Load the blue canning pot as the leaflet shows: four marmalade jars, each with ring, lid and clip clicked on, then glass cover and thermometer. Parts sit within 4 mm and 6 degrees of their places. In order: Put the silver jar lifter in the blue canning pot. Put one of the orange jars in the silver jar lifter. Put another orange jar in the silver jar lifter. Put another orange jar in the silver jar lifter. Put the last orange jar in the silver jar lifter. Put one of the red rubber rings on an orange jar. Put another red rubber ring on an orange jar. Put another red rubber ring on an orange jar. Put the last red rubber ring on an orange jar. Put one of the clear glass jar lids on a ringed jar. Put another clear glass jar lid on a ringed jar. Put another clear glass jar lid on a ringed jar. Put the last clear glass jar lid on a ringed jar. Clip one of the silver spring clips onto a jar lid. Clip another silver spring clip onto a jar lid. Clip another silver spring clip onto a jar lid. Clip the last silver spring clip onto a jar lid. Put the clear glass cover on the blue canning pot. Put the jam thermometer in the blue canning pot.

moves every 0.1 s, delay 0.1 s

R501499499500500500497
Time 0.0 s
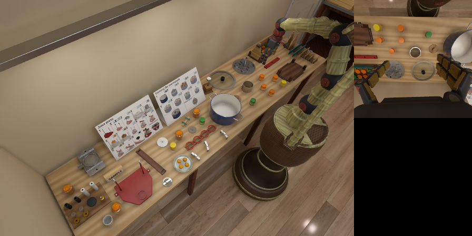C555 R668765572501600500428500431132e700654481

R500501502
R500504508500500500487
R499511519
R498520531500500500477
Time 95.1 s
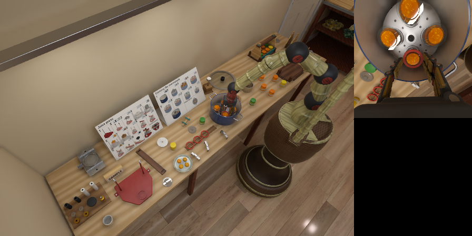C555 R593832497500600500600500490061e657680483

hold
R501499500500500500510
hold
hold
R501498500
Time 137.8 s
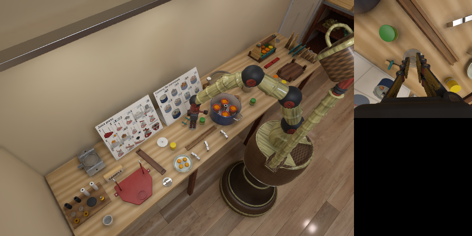C555 R530829474499600500496500400020e601685449

R517439513
R530448523500501499500
R541460533500502500500
R548471538500502499500
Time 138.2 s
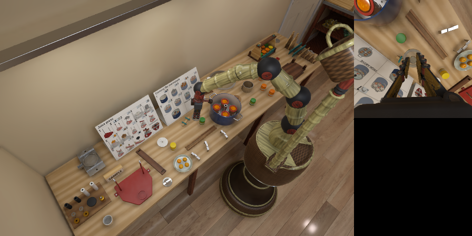C555 R538808481499600500495500400020e617672449

R552480541500502499500
R553486542500502499500
R554492542
R552500541501502499500
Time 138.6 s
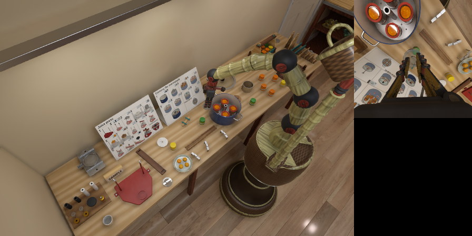C555 R560801499499600499493499400020e631667453

R546518536
R537537529501501498500
R522548517
R509549506
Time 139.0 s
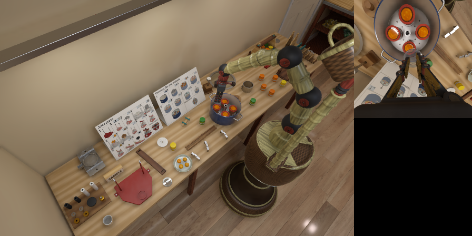C555 R577811513500600499491499400020e632671462

R503537501501500500500
R502522499
R502508499
hold
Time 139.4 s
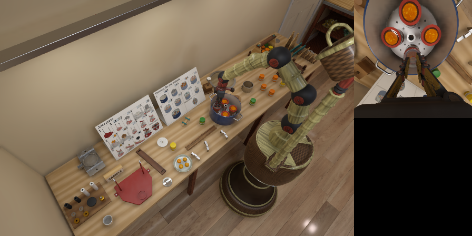C555 R578826513500600500491500400020e627676466

hold
hold
hold
R501499500
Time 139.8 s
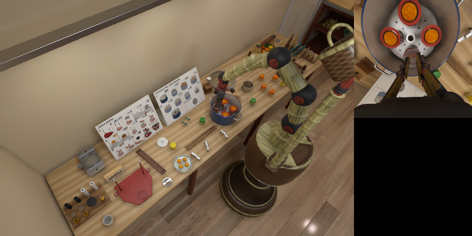C555 R578826513500600500491500400020e627676466

hold
hold
R502499502
R502500503
R501501502
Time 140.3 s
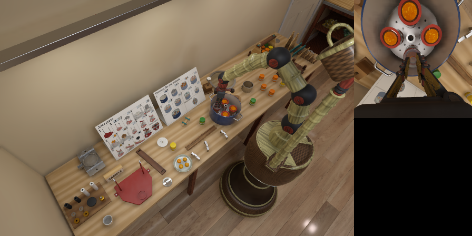C555 R578826514500600500491500400020e627676467

R501502501
R501503500
R502503499
R502502499
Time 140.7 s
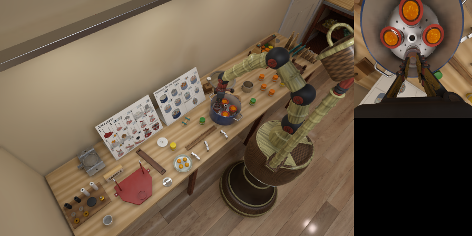C555 R578828514500600500491500400020e626677468

R501502500
hold
hold
hold
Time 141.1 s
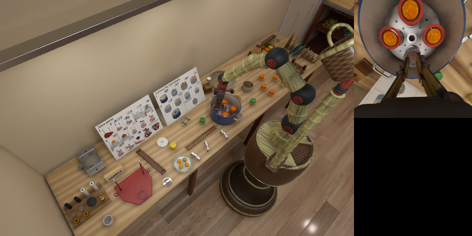C555 R578829514500600500491500400020e626678468

R501499500
hold
hold
hold
R501498500
hold
hold
hold
R502498500500500500515
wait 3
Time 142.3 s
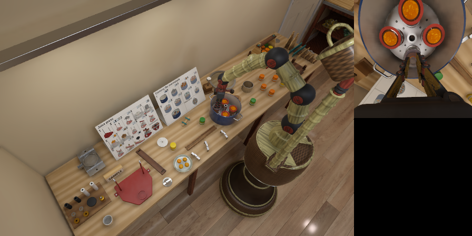C555 R578829514500600500491500400020e626678468

hold
hold
hold
hold
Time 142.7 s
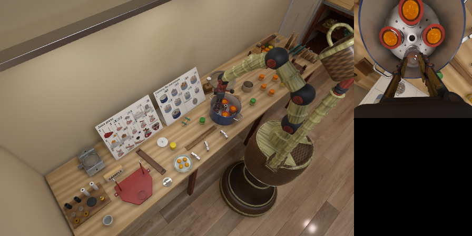C555 R578829514500600500491500400035e626678468

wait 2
R501493500
R501485500
R502470499
R501457498
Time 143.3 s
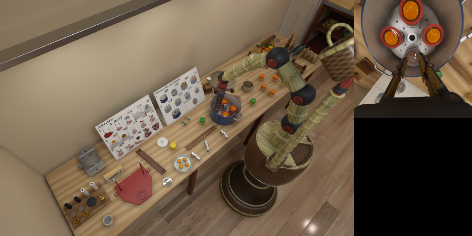C555 R578825514500600500491500400035e629674465

R497447493
R491445484500499500500
R481459469500495500500
R472477455499492500500
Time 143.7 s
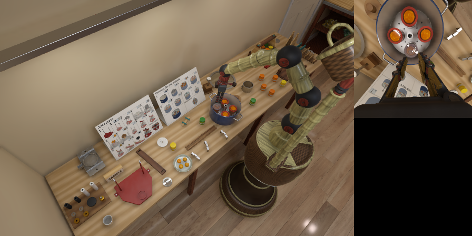C555 R575803509499600501492501400035e636665454

R467491448499491499500
R465497447499491500500
R466500446499492500500
R467501446499492500500
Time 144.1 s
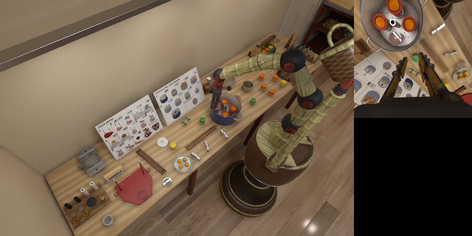C555 R560800487500600501505501400035e631665445

R466502446499491501500
R466504446499491501500
R466505446499492501500
R466504446498492501500
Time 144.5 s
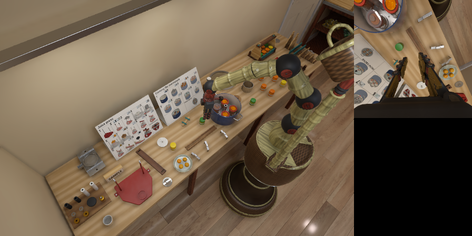C555 R545801464501600501517501402035e623667438

R467504446498492501500
R467504446499491501500
R466504446499491501500
R466504446499492501503
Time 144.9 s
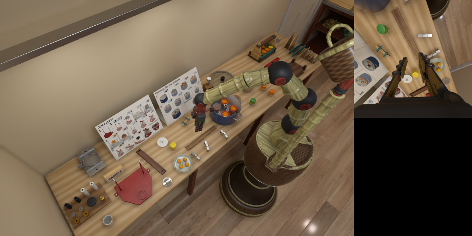C555 R530804441500600501530501404035e613672430

R466504446499492501500
R467505446499491500500
R467505446499491500500
R466504446499492501500
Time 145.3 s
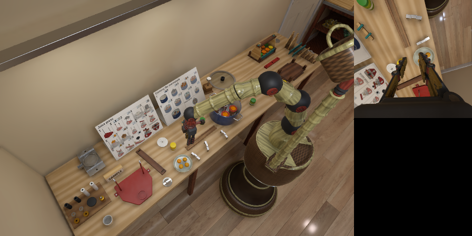C555 R515806418501600501541501409038e601679420

R466504446499492501500
R467504446499491501500
R467505447499491501500
R467506447499492501500
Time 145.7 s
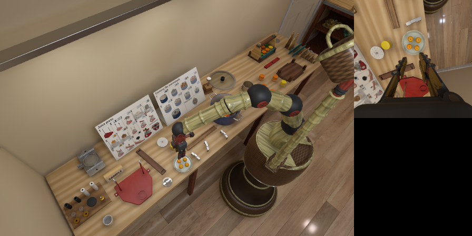C555 R499808395501600501552500415038e590690409

R468512449499491501500
R471522453499491501500
R480539466
R489552481
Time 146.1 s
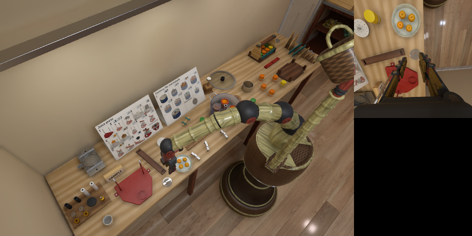C555 R485816374501600501562500422038e578707399

R496554493
R501547499
R502534500
R502520500
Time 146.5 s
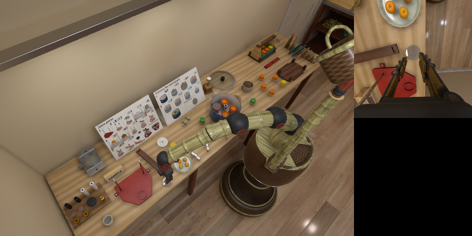C555 R483837371501600500562500422038e573719397

R502508500
hold
R502499501
hold
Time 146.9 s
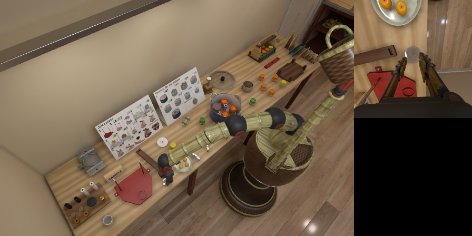C555 R483841371500600500562500422038e573720397

hold
R502502500
R503506501
R503512501
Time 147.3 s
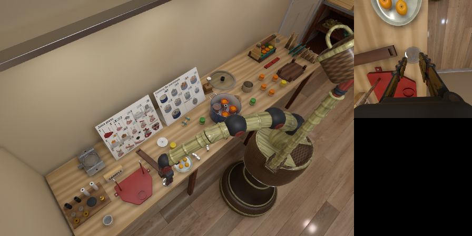C555 R484843371500600500562500422038e573721397

R502514501
R501512500
R501507500
R502503500
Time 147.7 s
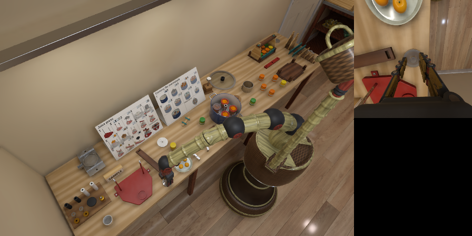C555 R484849372500600500562500422038e571725397

hold
R502500500500499500500
R502500500500499500490
R502500500500500500490
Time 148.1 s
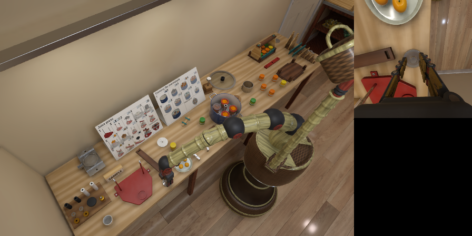C555 R484849372500600500563500422038e571725397

R502500500500500500490
hold
hold
R502500500500500500465
hold
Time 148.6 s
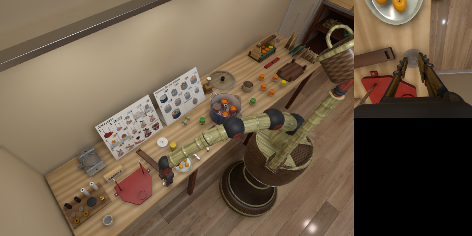C555 R484849372500600500563500422028e571725396

hold
hold
hold
hold
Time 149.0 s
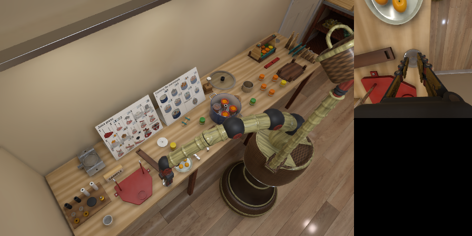C555 R484849372500600500563500422021e571725396

hold
hold
hold
hold
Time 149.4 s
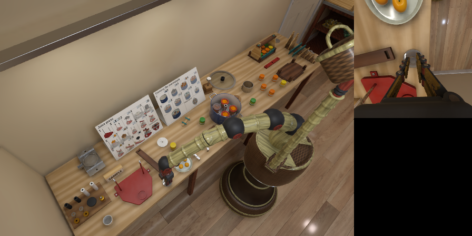C555 R484849372500600500563500422020e571725396

hold
R502491500
R502482500
R501464500
R503450501
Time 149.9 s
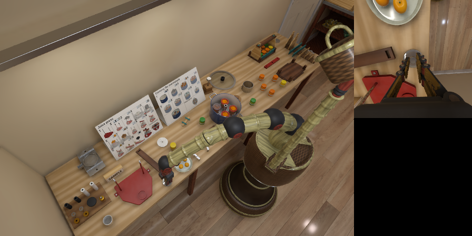C555 R484845371500600500563500422020e573720397

R503438502
R506435505
R516442517500497500500
R528454531500494500500
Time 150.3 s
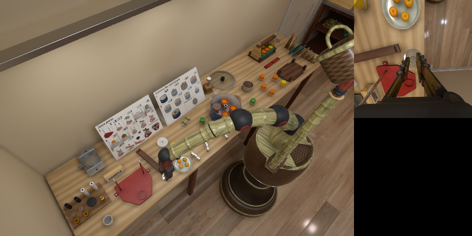C555 R485820373499600500563500422020e581703400

R539471543500492499500
R543484549500491499500
R544492551501491499500
R544493551501491499500
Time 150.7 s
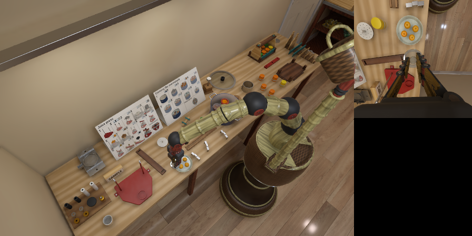C555 R502809392499600499572500431020e595686411

R545494550501490499500
R545493550501490499500
R545493551501491499500
R545493551501491499500
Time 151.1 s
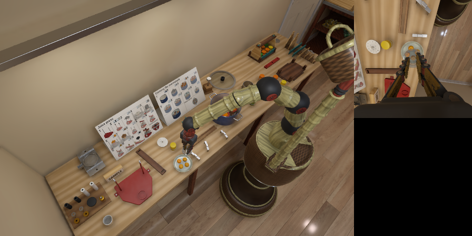C555 R521807414499600499581500442020e609675422

R545493551501491499500
R545493551501491499500
R545493551501490499500
R545494551502490499500
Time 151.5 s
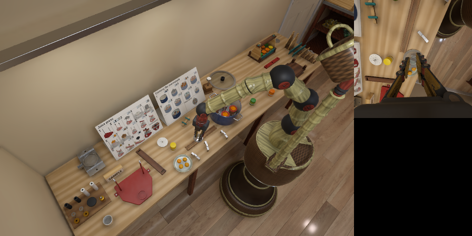C555 R540805436499600499588500453020e623667430

R545493551502491500500
R545493551501491499500
R545493552501491499500
R545494552501491499500
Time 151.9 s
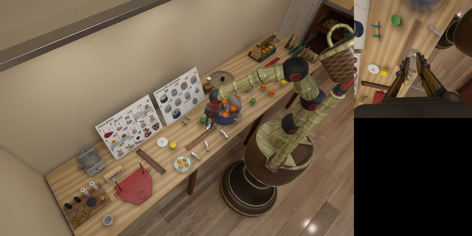C555 R559802457499600499594500466020e636663436

R545494551502491499500
R545495551502490499500
R545498551501490499500
R544503551501491499500
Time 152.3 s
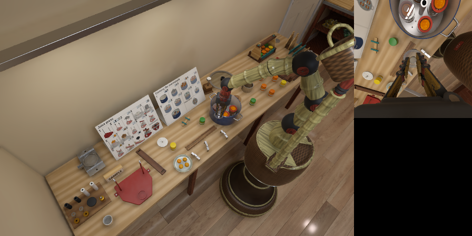C555 R578801479499600499598501480020e646661441

R538519544502492499500
R530537534502494499500
R517548520
R506548508
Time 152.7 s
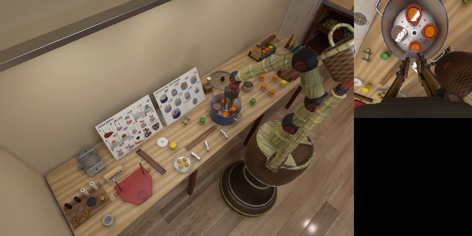C555 R592812496500600499599500490020e642665451

R502536501502499500500
R502522499
R502508499
hold
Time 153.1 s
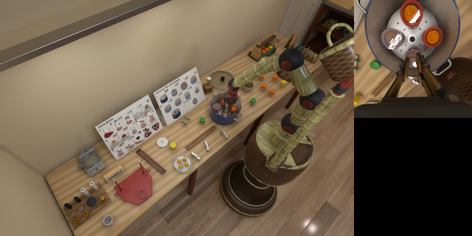C555 R593826497500600500600500491020e637670456

R501499501
hold
hold
hold
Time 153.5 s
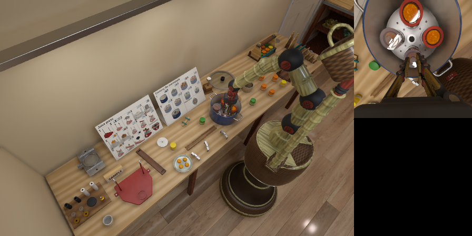C555 R593827497500600500600500491020e636670456

hold
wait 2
R501499499
R502501499
R502502499
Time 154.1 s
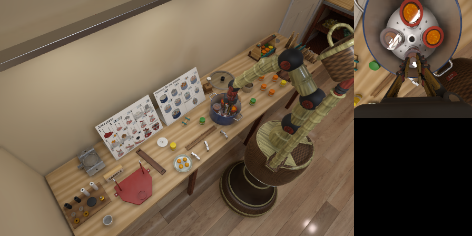C555 R593827497500600500600500491020e636671456

R502503500
R501503500
R501503500
hold
